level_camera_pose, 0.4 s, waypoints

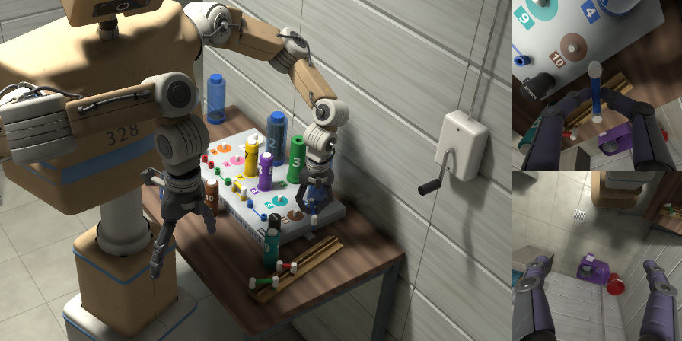R -91 905 943, 0 100 0, 61 0 80, 126, tips 0 -74 146, 0 74 147. L 205 1301 1521, 1 100 0, 100 -1 7, 5, tips 0 10 145, 0 -12 146. Base. Camera 1410, 2 61 79, 100 -4 0
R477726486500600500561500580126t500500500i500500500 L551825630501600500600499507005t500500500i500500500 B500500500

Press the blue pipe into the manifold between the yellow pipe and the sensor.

L532819643500600500595500530000t500487494i500517492
